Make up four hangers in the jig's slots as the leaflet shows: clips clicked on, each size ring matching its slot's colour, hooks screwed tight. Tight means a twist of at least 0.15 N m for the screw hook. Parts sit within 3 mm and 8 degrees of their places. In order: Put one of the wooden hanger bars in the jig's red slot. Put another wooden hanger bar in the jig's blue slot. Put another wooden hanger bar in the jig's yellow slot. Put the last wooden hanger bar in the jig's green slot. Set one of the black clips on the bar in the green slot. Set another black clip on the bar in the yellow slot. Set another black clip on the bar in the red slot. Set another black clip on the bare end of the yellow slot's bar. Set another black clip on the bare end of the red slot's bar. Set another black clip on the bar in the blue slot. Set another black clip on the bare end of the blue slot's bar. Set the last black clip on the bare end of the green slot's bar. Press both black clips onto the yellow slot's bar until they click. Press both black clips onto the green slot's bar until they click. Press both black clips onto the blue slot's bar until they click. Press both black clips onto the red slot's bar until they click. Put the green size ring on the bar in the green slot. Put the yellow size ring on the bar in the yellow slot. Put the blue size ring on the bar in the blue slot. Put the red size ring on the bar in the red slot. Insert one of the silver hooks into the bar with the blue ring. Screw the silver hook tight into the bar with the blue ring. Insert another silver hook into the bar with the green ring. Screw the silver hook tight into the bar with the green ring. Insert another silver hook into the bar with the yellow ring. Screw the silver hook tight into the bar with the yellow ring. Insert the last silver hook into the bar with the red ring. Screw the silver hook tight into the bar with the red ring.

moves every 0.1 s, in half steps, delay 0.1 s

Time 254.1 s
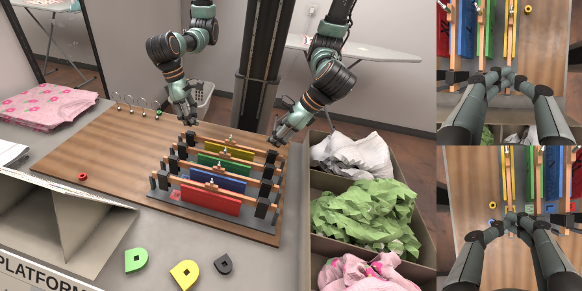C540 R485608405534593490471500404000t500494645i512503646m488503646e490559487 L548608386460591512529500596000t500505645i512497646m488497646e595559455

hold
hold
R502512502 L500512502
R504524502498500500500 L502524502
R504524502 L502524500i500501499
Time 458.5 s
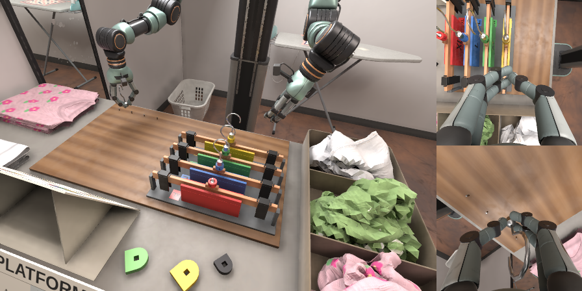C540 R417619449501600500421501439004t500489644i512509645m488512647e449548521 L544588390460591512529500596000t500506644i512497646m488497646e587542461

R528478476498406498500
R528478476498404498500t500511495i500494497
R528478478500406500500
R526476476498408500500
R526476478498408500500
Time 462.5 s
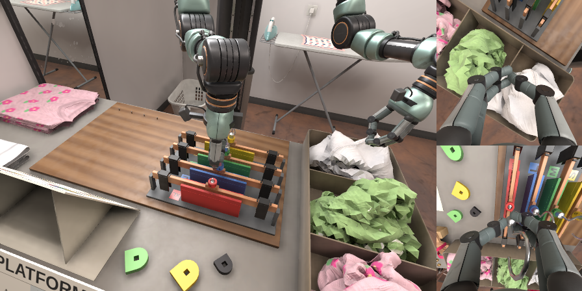C540 R504594347499600500510500600004t500489644i512509645m488511647e486545426 L607589368459591490477500597000t500506644i512497646m488497646e610542452

hold
hold
Rt500509496i500496498m500487494
hold
Ri500497498m500488494
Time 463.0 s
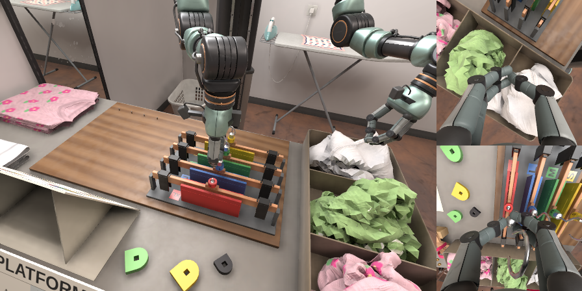C540 R503594348500600500510500599005t500488645i512509646m488511647e486544426 L607588368459591490477501597000t500506644i512497646m488497646e610542451

hold
hold
R496510500
R494526496t500511495i500495498m500486494
R492538497i500494498
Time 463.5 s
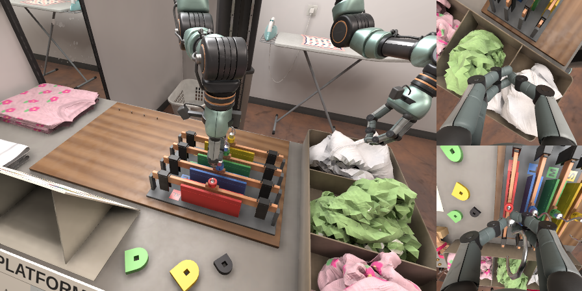C540 R503595348500600500510500599005t500488645i512509646m488511646e486544425 L607588368459591490477501597000t500506644i512497646m488497646e610542451

R492542499
R494534502500502498500t500511495
R498520504
R500510504
hold
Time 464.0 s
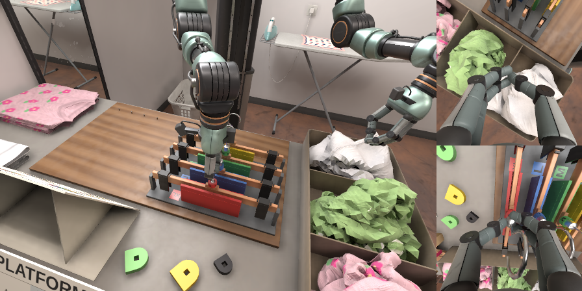C540 R502604347500600500511500599004t500488644i512509646m488511646e484544425 L607588368459591490477501597000t500506644i512497646m488497646e610542451

hold
hold
R502504500500484502500
R506510500500472502500
R506512500498478500500
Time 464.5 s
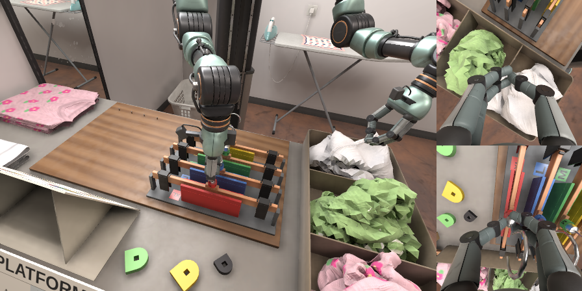C540 R502606347500600500503500600004t500488644i512509646m488511646e485544425 L607588368459591490477501597000t500506644i512497646m488497646e610542451

R502510502
R498508504
R498508504
R498510504
hold
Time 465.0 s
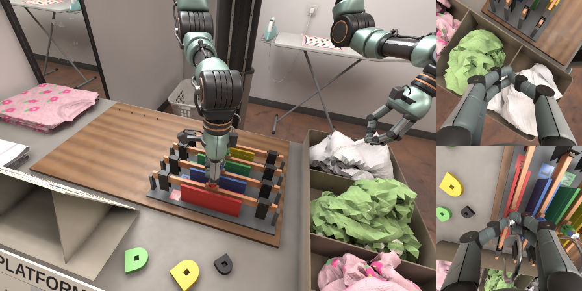C540 R503608346500600499496501600004t500488644i512508645m488511646e485544425 L607588368459591490477501597000t500506644i512497646m488497646e610542451

hold
R496500504
R496494502t500512495i500497499m500485494
R496490502
R498482502
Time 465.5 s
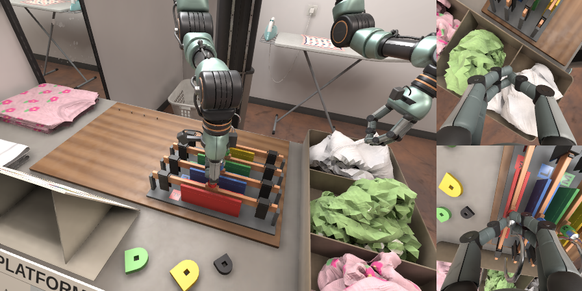C540 R503607346500600500496500600004t500488644i512508645m488511646e485544425 L607588368459591490477501597000t500506644i512497646m488497646e610542451

hold
hold
hold
hold
R500498500502500498500t500510496m500486494
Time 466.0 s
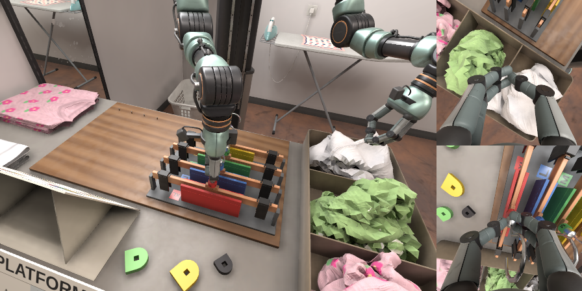C540 R503606347500600499497501600004t500489644i512508645m488511647e485544425 L607588368459591490477501597000t500506644i512497646m488497646e610542451

R498498502503502492500
R496498504503502486500
R496500504505502486500
R498500502505502488500
R500502502501500492500
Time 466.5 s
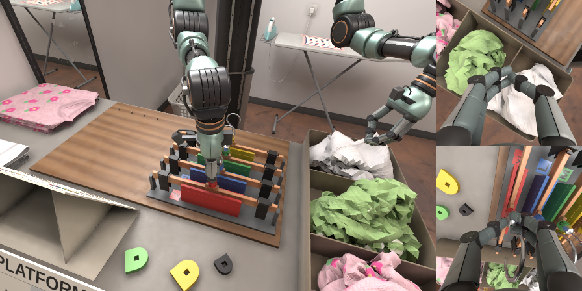C540 R503606347509600503498497600004t500488645i512508645m488511646e482544424 L607588368459591490477501597000t500506644i512497646m488497646e610542451

R500506504
R500508504
R500508502
R500506502
R500508504
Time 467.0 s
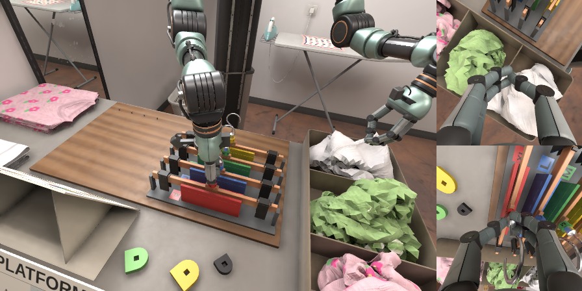C540 R503608347511599503498497600004t500488645i512508645m488511646e481543423 L607588368459591490477501597000t500506644i512497646m488497646e610542451

Ri500497500
R500494500t500507497i500499500m500489495
Ri500499500
hold
hold
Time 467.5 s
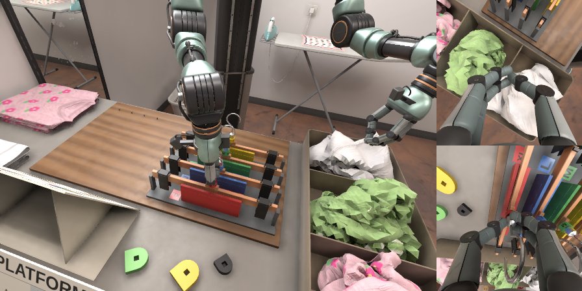C540 R502608347511599503498497600005t500488645i512509646m488511647e481543423 L607588368459591490477501597000t500506644i512497646m488497646e610542451

R500496504
hold
hold
R500496504
R502494506496502496500
R502496506496502494500
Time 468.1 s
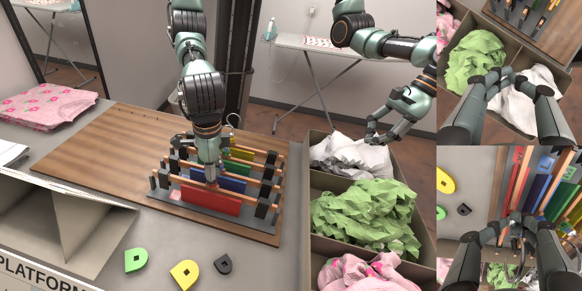C540 R503608347511599503498497600005t500488645i512509646m488511647e481543423 L607588368459591490477500597000t500506644i512497646m488497646e610542451

R502498504
R502500502
R502502502t500508497i500498499m500488495
R502504502t500509496i500497499m500487494
Rt500510496m500486494
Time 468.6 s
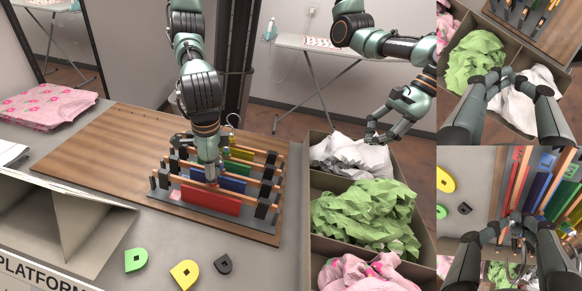C540 R503608347514599501498499600005t500488645i512509646m488511647e480545425 L607588368459591490477501597000t500506644i512497646m488497646e610542451

R504500502i500496499
R504500502
hold
R502498502
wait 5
R502498504
R500498504
R500500504
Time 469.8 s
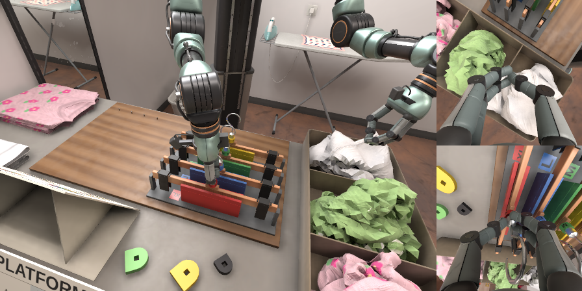C540 R503609347514599501498499600004t500489645i512509646m488511647e480545425 L607588368459591490477501597000t500506644i512497646m488497646e610542451

hold
Rt500508497i500498499m500487495
Rt500509496i500497499m500487494
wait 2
R500502502498518498500t500511495i500495498m500485493
R500504502498540498500t500512495m500484493
R500502506500570500500i500494498
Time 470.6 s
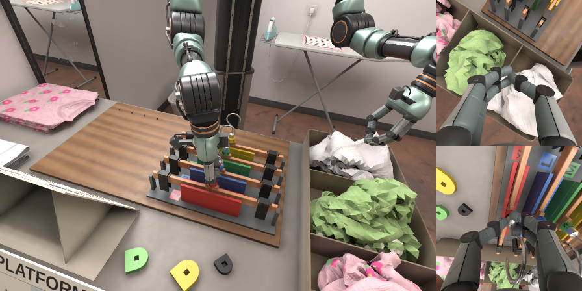C540 R502609347514599499508500600004t500489644i512508645m488511646e479546427 L607588368459591490477501597000t500506644i512497646m488497646e610542451

R500502506500598500500i500495498
R500502506500610500500
R500502506500614498500
R503502508500614498500
R502502506502614500500
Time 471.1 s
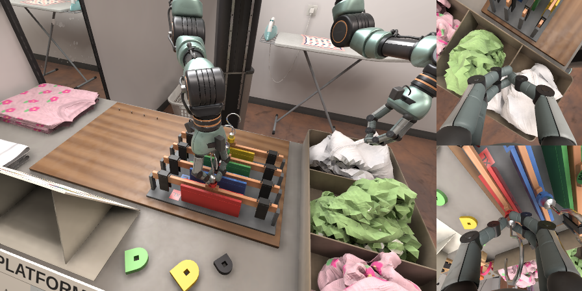C540 R502609348509599489578500563004t500489645i512508645m488511646e480549432 L607588368459591490477501597000t500506644i512497646m488497646e610542451

R504500506502610500500
R504500506500612500500
R504500504500612500500
R504500502500612500500
R504500502500610500500
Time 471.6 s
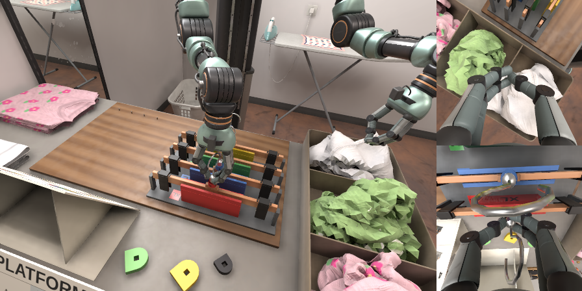C540 R503609349494599487588499453004t500488645i512508645m488511646e487549433 L607588368459591490477501597000t500506644i512497646m488497646e610542451

R504500502500612500500
R502500500500610500500
R502500500500612500500
R502500500500612500500
R502500500502610498500
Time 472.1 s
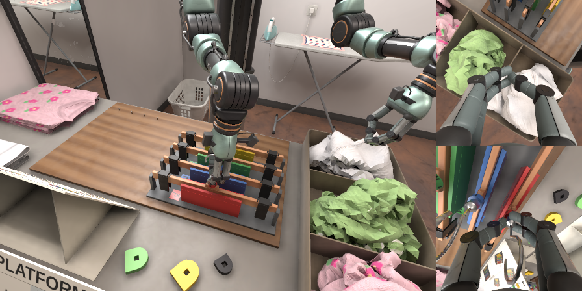C540 R504609348486599497514499401004t500488645i512508645m488511646e491544427 L607588368459591490477501597000t500506644i512497646m488497646e610542451

R500500498500612498500
R500500498500614500500t500513494i500496499
R498500498500616500500
R498500498500618500500
R496500500500618500500
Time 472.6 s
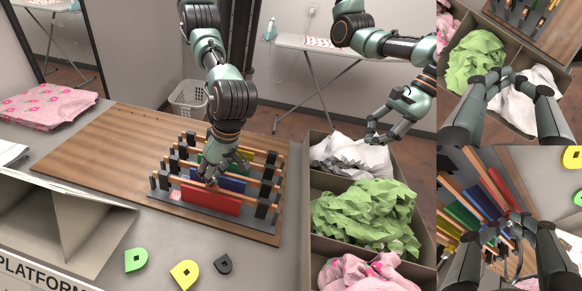C540 R504609348492599510420500440004t500489645i512508645m488511646e490538418 L607588368459591490477501597000t500506644i512497646m488497646e610542451

R496500500500616498500
R496500502500616498500
R496500502502618500500
R496500502502616500500t500508496i500497499m500489495
R494500502500614500500t500502499i500499500m500497499
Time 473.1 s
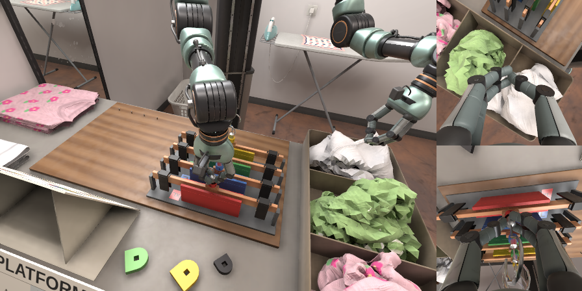C540 R503609347507599512416500554004t500489644i512508646m488511647e483539418 L607588368459591490477501597000t500506644i512497646m488497646e610542451

R496500504500600500500t500499500i500501500m500501500
R498500504500560500500t500498500i500503500m500502500
Rt500497500i500504500m500503500
Rt500496500i500505501m500503500
R500498502498500500500i500504500
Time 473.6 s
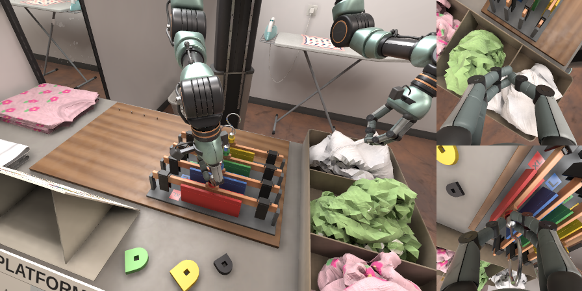C540 R503609347513599506459499591009t500486645i512510645m488514647e481542422 L607588368459591490477501597000t500506644i512497646m488497646e610542451

Rt500499500
hold
Rt500499500i500503500
Ri500503501
R498498502t500499501
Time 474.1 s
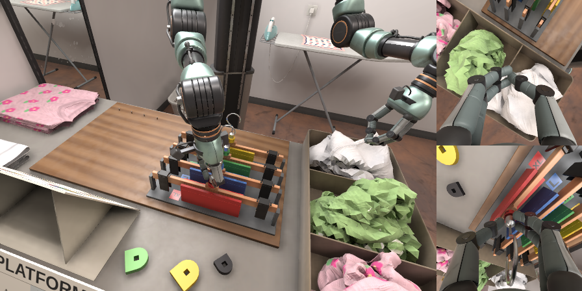C540 R503610347513599506459500591015t500483645i512514646m488517647e481542422 L607588368459591490477501597000t500506644i512497646m488497646e610542451

Rt500499501i500502501
hold
hold
R500496502498454502500
R502494502498408504500
R506492502496392504500
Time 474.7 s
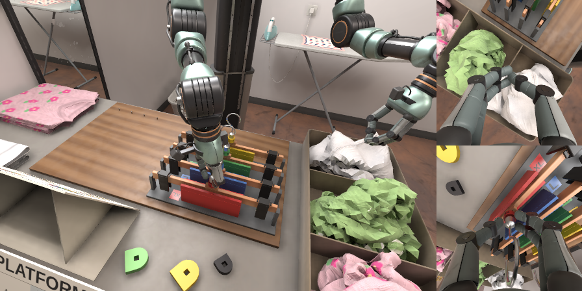C540 R503609347510599507439500580018t500482646i512517647m488517647e483541420 L607588368459591490477501597000t500506644i512497646m488497646e610542451

R506496504494390502500
R504498506494388502500
R501496508494390500500
R501496508494390498500
R498498506494390498500
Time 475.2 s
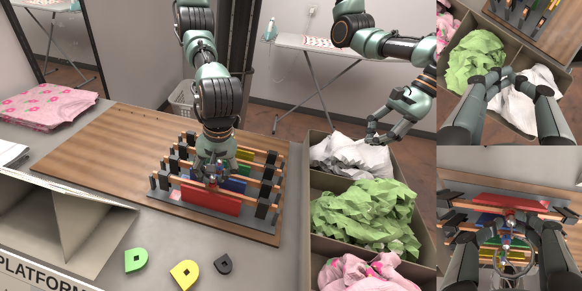C540 R504609347500600508400500498018t500482646i512517647m488517647e486541421 L607588368459591490477501597000t500506644i512497646m488497646e610542451

R498498504494392496500
R498498506496390494500
R498496504496390494500
R496498504496388494500
R496498502498390496500
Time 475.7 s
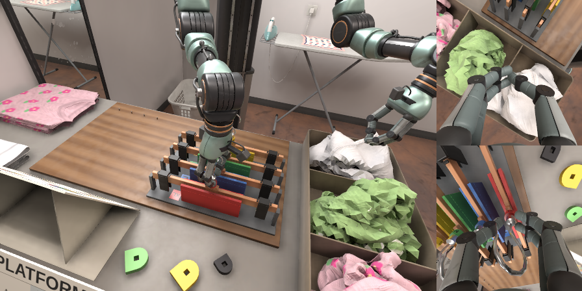C540 R503609348499600501451501413018t500482646i512517647m488517647e486544425 L607588368459591490477500597000t500506644i512497646m488497646e610542451

R496498502500390498500
R496498502500390500500
R498498502500388500500
R498498502500390500500
R498496500500390500500
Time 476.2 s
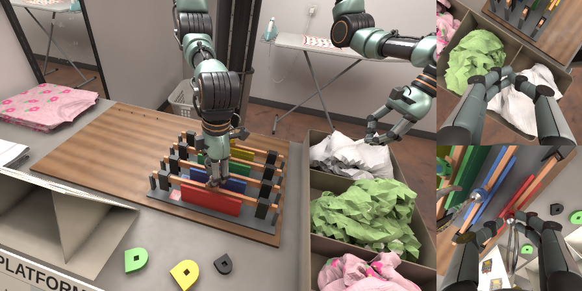C540 R503609348500600500558500419018t500482646i512517647m488517647e485545426 L607588368459591490477501597000t500506644i512497646m488497646e610542451

R498498500500388500500
R498498500500390500500
R498498500498388500500
R500498500498390500500
R500498502500392500500
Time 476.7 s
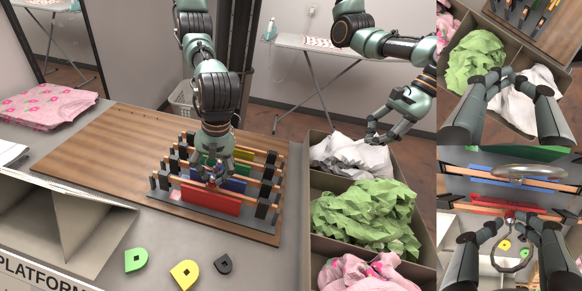C540 R502609347500600500600500501018t500482646i512517647m488517647e485544426 L607588368459591490477501597000t500506644i512497646m488497646e610542451

R500498502500392500500t500505500i500496500m500495500
R500498502500390500500i500495500m500494500
R500498502500392500500t500506500i500495500m500494500
R502496500500388500500t500506500i500495500m500493500
R502496500500398500500t500501500i500498500m500499499
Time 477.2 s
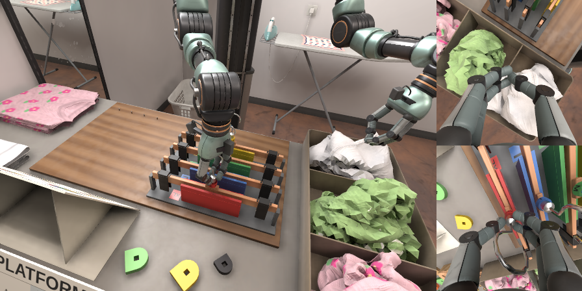C540 R503609347500600500551500586010t500486646i512513647m488512647e485544425 L607588368459591490477501597000t500506644i512497646m488497646e610542451

R500498502500436500500t500507497i500494498m500494498
R498498502500486500500t500513493i500489495m500491495
R498498502500544500500
R496496502500590500500t500514493i500488495m500491496
R496496504500610500500t500512494i500490495
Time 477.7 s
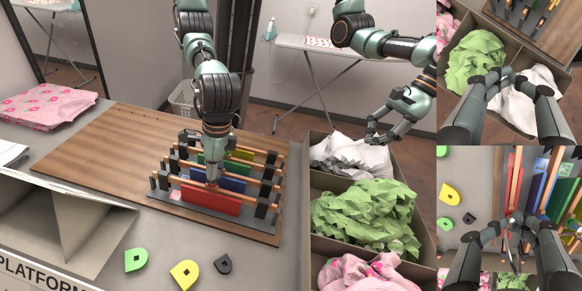C540 R503609347500600501519499598005t500489645i512512646m488509646e485544425 L607588368459591490477501597000t500506644i512497646m488497646e610542451

R496496504500614500500t500511495i500490496m500491497
R498498504498614500500
R498498504500614500500i500491496
R498498506500612500500m500491496
R498498506500612502500
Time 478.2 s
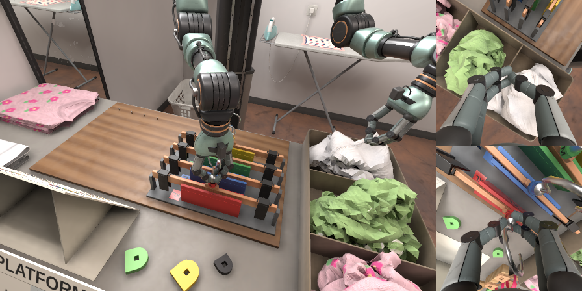C540 R502609347501600500595499532005t500489645i512512646m488509647e485544425 L607588368459591490477501597000t500506644i512497646m488497646e610542451

R500498506500612500500
R500498504500614500500m500492497
R500498504500612500500
R502496504500612500500
R502496506500612500500
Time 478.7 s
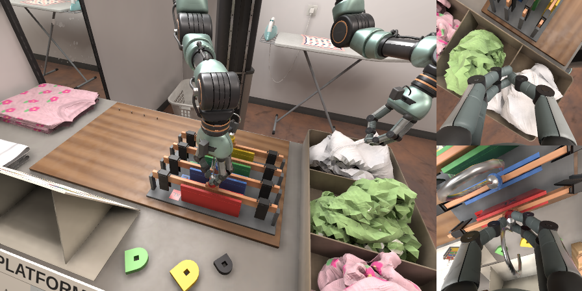C540 R502609348500600500573500432005t500489645i512511646m488509646e485545426 L607588368459591490477501597000t500506644i512497646m488497646e610542451

R502498504500614500500
R502498504500614500500
R504498502500614500500
R504498502500614500500
R502496502500616500500i500490496
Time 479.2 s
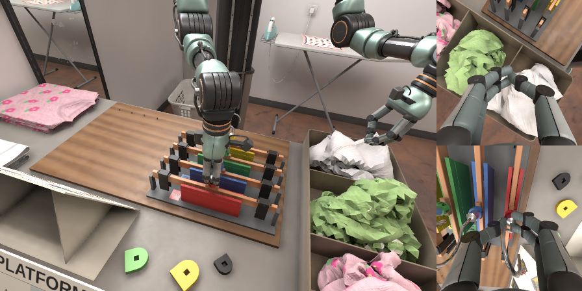C540 R503609348500600500466500406005t500489645i512511646m488509646e485545426 L607588368459591490477501597000t500506644i512497646m488497646e610542451

R502498502500614500500t500514494i500489496m500490496
R502498500500614500500t500511495i500491497m500492497
R502496500500614500500i500491496
R500496500500612500500
R500496500498612500500i500490496
